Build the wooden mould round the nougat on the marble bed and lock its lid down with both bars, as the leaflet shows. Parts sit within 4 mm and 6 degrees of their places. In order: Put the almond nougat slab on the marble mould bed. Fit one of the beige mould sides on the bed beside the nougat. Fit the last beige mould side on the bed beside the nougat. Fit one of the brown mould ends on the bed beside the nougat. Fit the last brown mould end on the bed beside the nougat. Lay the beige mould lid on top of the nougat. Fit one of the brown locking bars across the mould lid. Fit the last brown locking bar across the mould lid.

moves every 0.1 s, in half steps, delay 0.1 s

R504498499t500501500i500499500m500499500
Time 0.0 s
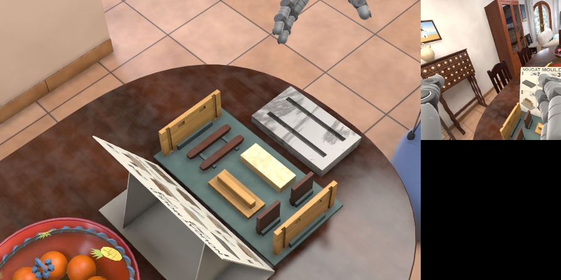C552 R546756523491507401408537511152t500408677i515590678m485590678e545699704

R500510497504502501500t500502501e499512504
R494530494510506501500t500505502i500496501m500496501e493526504
R487556490517512503500t500502501i500499501m500499501e486544503
R482576487524516504500t500504501i500497501m500497501e483536486
R477592486530520504500t500497499i500501500m500501500
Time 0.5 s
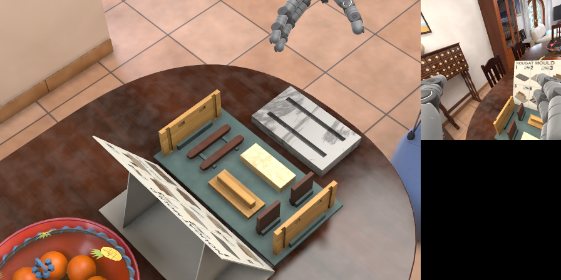C552 R542770521482520404408532524152t500413678i515587679m485587679e542705702

R477594483533520504500t500501500i500499500m500499500e480504449
R477598483533522504500t500503501i500497501m500497501e477506438
R473600485534522506500i500496501m500496501e477494421
R473600485534522506500t500503501e480476398
R474600483535522504500t500496498i500504498m500504498
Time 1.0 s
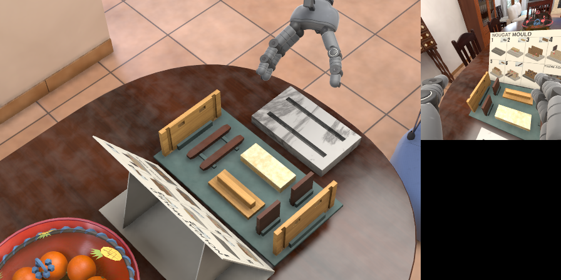C552 R534796517465543417414520546146t500415679i515584680m485584680e536704683

R474600483535524504500e480498384
R474602483534524506500e478518380
R474600483533522504500t500498499
R476592482533522504500
R482578485527520504500
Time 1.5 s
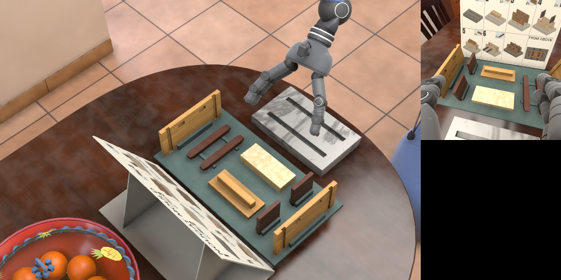C552 R526823513450563440424501565152t500410677i515589678m485589678e532706650

R487554490520514503500
R493532496514510503500
hold
hold
hold
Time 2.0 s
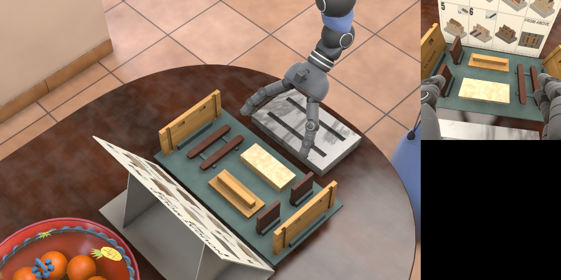C552 R524832513445567450429493570152t500410677i515589678m485589678e532707637

hold
hold
hold
R504496499
hold
hold
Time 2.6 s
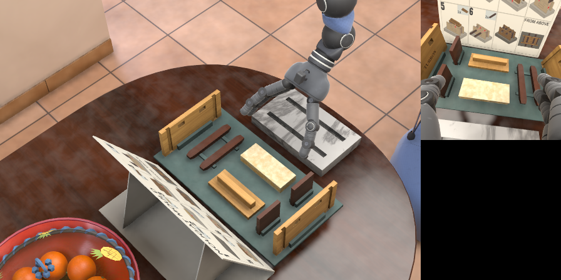C552 R524832512445567451429493570152t500410677i515589678m485589678e533707636

R503500497
R500514494
R499532490499500499500
R496554484e491546489
R493568482e490560484
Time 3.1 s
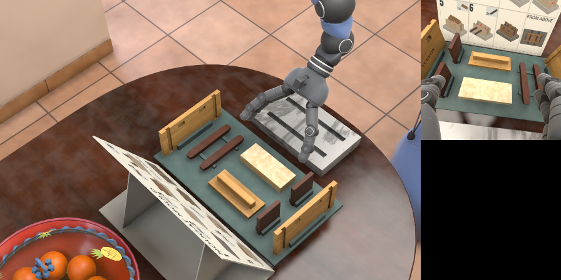C552 R523839510445567451429494570152t500410677i515589678m485589678e532712634

R491570483e486584503
R491562486e486590514
R493552490
R491542492
R496534493
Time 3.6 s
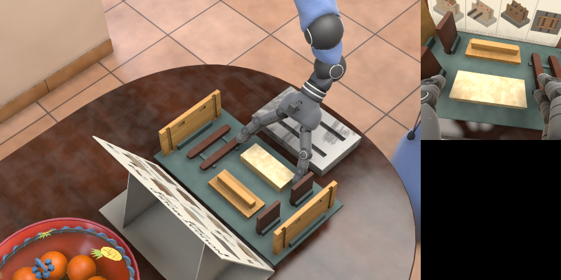C552 R520855507445567451429493570152t500410677i515589678m485589678e529730633

R499526493
R500514494
hold
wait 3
Rt500504499i500495500m500495500
Rt500512500i500488500m500488500
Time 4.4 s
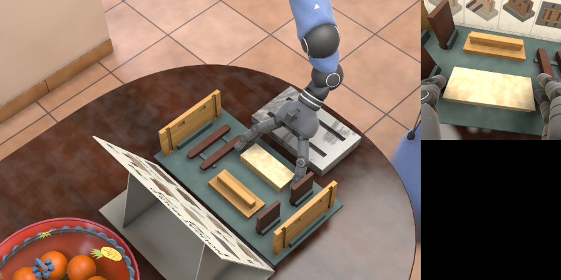C552 R520859506445567450429494570152t500411677i515589678m485589678e529732632

Ri500488500m500488500
Rt500510500i500489500m500489500
Rt500499501i500501500m500499501
Rt500501502i500500501m500496502
Rt500505503i500498502m500493503
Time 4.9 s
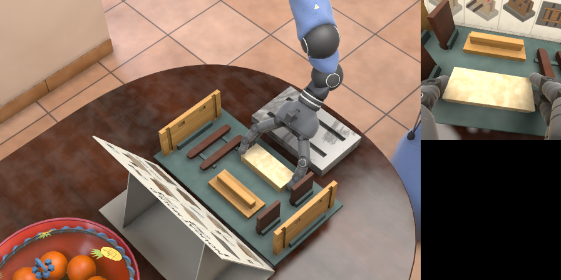C552 R520859506445567450429494570136t500419677i515576678m485580678e529732632

Rt500508502i500494501m500492502
Rt500510502i500493501m500490502
Rt500509501m500490501
Ri500496500m500489501
Rt500508501m500488502
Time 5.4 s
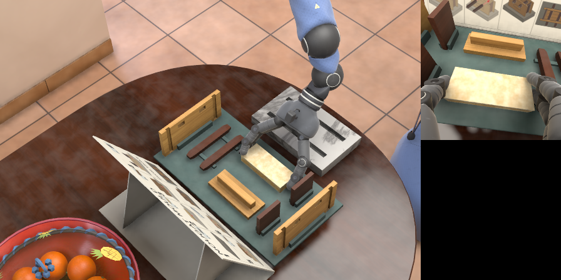C552 R520859506445567450429494570129t500422678i515569680m485579678e529732632

R503494500t500509501i500497500m500487502
R503478500
R504458501t500509501i500497500m500486502
R516438516
R530428532
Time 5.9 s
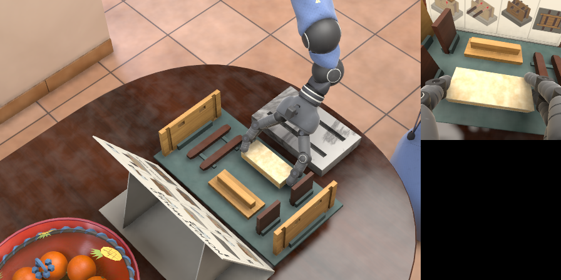C552 R521852507445567450429494570126t500424678i515566680m485577678e529728634

R547448555500500500500
R562474570e499480547
R568490576e499490541
R570494575e499494535
R567498575
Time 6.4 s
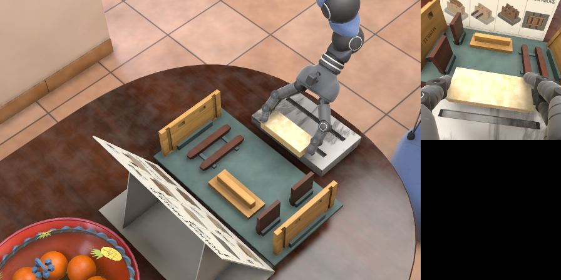C552 R536844525445567450429494570125t500424678i515565680m485577678e529722645

R561500569
R545510548
R527518527
R513514510
hold
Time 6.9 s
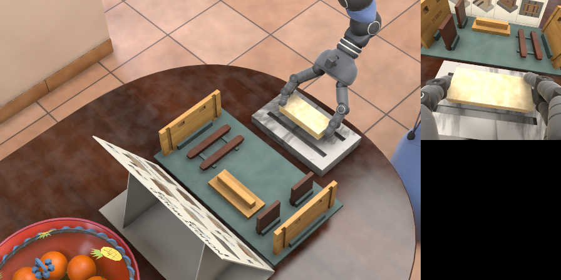C552 R546847537445567450429494570125t500424678i515565680m485577678e528725650

hold
hold
hold
R506508497e500524517
R506518497499498501500e493544527
R504522499e494550531
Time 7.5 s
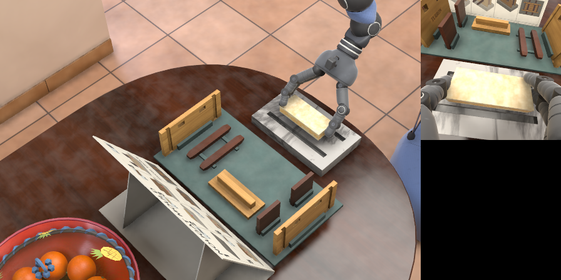C552 R546849536446567450429494570125t500424678i515565680m485577678e528729652

R503516500e496544530
R504512499e497532523
R506506497e499518516
R504502499
hold
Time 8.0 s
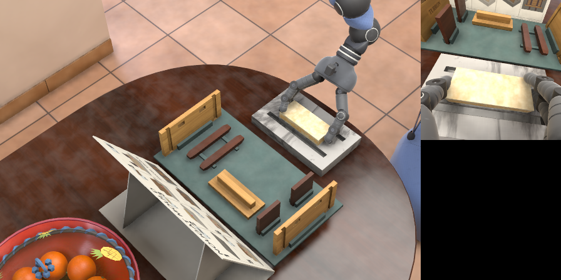C552 R546854536445567449428494569125t500424678i515565680m485577678e528736655

Rt500509501i500499500m500486502
hold
Rt500507501m500489502
Rt500502501m500497501
Rt500499500i500501500m500501500
Rt500498500i500503500m500502500
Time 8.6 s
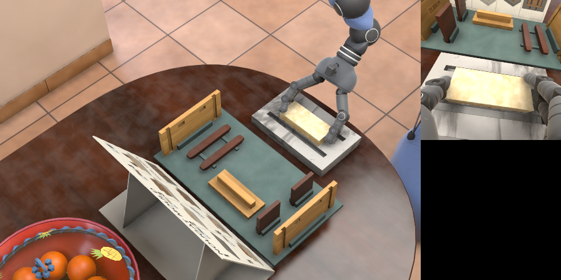C552 R546854536445566449428494569128t500422677i515565680m485579678e528736655

Rt500497500i500504500m500503500
Rt500497500i500506500m500504500
Rt500489500i500517500m500507501
Rt500491501i500519500m500507501
Ri500515499m500507500
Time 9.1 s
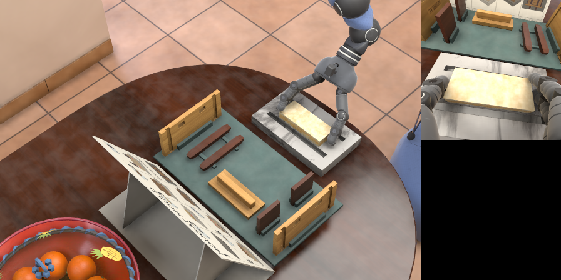C552 R546854536445567449428494569151t500411677i515582680m485587678e528736656

Rt500497500i500508499
Rt500498499i500503499
Ri500502499
hold
hold
R503478497t500508500i500492500m500491500
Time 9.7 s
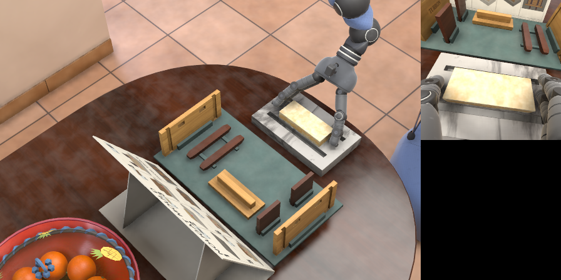C552 R546854536446567449428494569152t500408677i515590678m485591678e528736656

R503456497t500512500i500488500m500488500
R501430490t500511500i500489500m500489500
R503416477t500509499i500490499m500489499e504430467
R500418452501502499500t500507500i500489500m500489500
R497430426503504497500t500506500i500489500m500489500
